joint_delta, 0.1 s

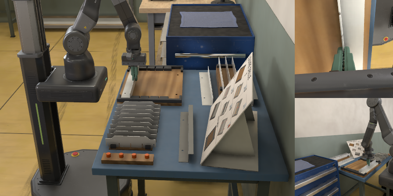R joints -8 31 127 1 22 97, 331 -25 44, 0 1 -100, -100 0 0, 2. Torso joints 464. Base. Camera 584 -1817 853, -10 89 -45, 100 9 -3

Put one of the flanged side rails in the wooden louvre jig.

R500500500501500499522 B500500500
